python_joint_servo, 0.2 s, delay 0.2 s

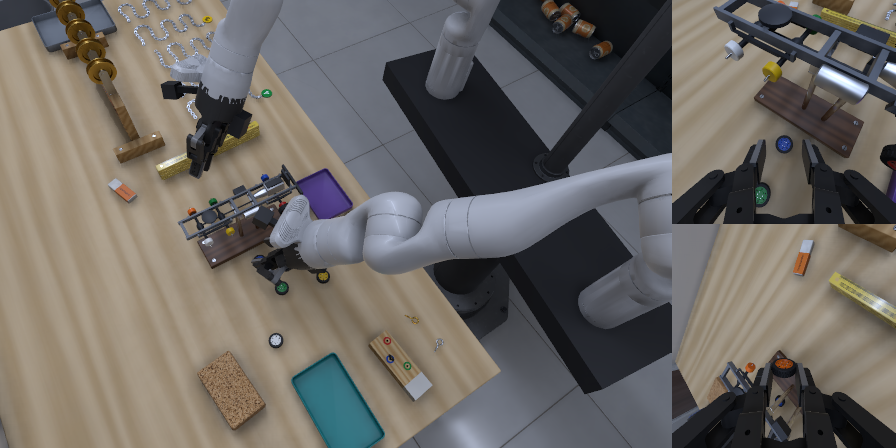R joints 20 37 14 82 -28 35 -35, 721 -158 150, 47 21 -86, -57 -66 -48, 25. L joints 2 47 -29 93 13 9 19, 666 14 68, 43 -47 -77, -74 -68 0, 40. Camera 744 364 828, -25 -41 -88, -91 40 7
right.servo_j([0.346, 0.641, 0.249, 1.431, -0.493, 0.604, -0.612])
right.gripper.move(0.025)
left.servo_j([0.039, 0.820, -0.513, 1.616, 0.228, 0.163, 0.325])
left.gripper.move(0.040)

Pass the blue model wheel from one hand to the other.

right.servo_j([0.482, 0.782, 0.442, 1.156, -0.457, 0.855, -1.017])
right.gripper.move(0.000)
